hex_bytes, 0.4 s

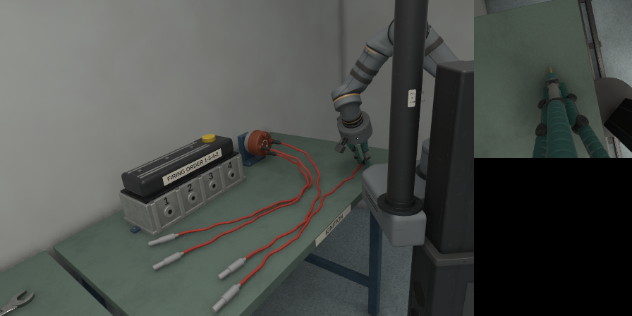R 387 524 1116, 32 87 38, 94 -25 -23, 16. Base. Camera 544, -5 38 92, 99 13 0

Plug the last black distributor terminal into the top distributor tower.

85D7DF758862818775FFF800800800
